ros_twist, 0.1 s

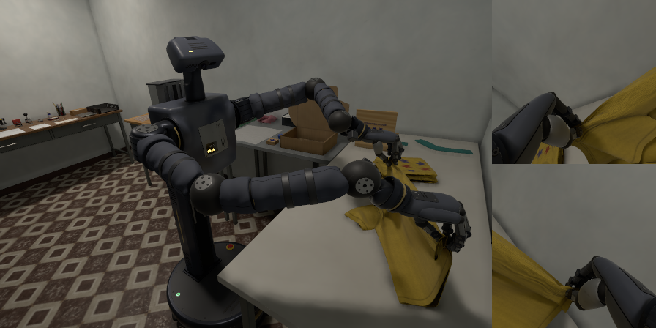R 819 -55 184, 38 18 -91, 82 38 42, 0, tips 16 39 124, 24 52 126, 4 51 126, -12 47 121, -28 49 109. L 667 273 184, 38 18 -91, -82 -38 -42, 1, tips 14 -35 125, 21 -50 126, 4 -52 126, -12 -48 122, -27 -49 110. Base. Camera 768 -598 561, -59 69 -42, 78 62 -8

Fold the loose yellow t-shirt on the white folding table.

right_twist: {linear: {x: 0.020, y: 0.012, z: -0.024}, angular: {x: 0.00, y: 0.00, z: 0.00}}
right_gripper: {position: 0.000}
right_thumb: {thumb_x: 0.000, thumb_y: 0.000, thumb_z: 0.000}
right_index: {index_x: 0.000, index_y: 0.000, index_z: 0.000}
right_middle: {middle_x: 0.000, middle_y: 0.000, middle_z: 0.000}
right_ring: {ring_x: 0.000, ring_y: 0.000, ring_z: 0.000}
right_little: {little_x: 0.000, little_y: 0.000, little_z: 0.000}
left_twist: {linear: {x: 0.021, y: 0.009, z: -0.027}, angular: {x: 0.00, y: 0.00, z: 0.00}}
left_gripper: {position: 0.000}
left_thumb: {thumb_x: 0.000, thumb_y: 0.000, thumb_z: 0.000}
left_index: {index_x: 0.000, index_y: 0.000, index_z: 0.000}
left_middle: {middle_x: 0.000, middle_y: 0.000, middle_z: 0.000}
left_ring: {ring_x: 0.000, ring_y: 0.000, ring_z: 0.000}
left_little: {little_x: 0.000, little_y: 0.000, little_z: 0.000}
cmd_vel: {linear: {x: 0.000, y: 0.000}, angular: {z: 0.00}}
